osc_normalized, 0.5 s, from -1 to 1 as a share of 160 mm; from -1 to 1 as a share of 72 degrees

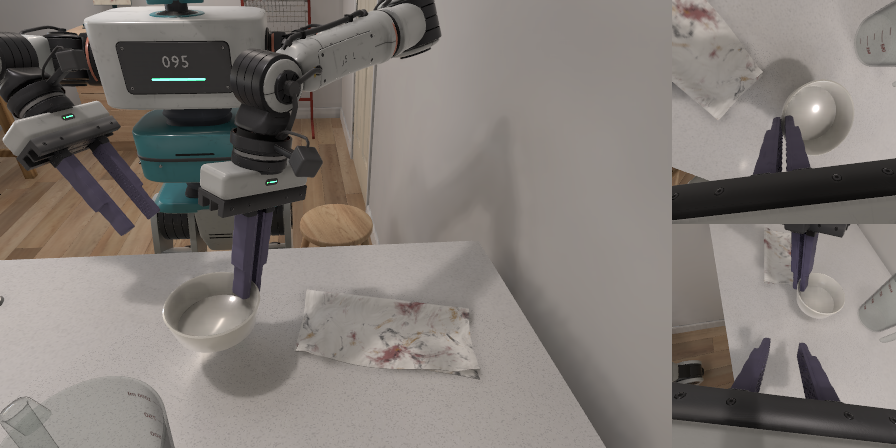R 466 -7 133, 31 56 -77, 92 -39 9, 42. L 564 152 81, 17 -17 -97, 68 -69 25, 6. Camera 986 234 453, -83 7 -55, 8 100 1

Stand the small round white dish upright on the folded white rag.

[0.000, 0.001, 0.000, 0.000, 0.000, 0.000, 0.35, -0.043, 0.674, -0.006, 0.000, 0.000, 0.000, 1.00]
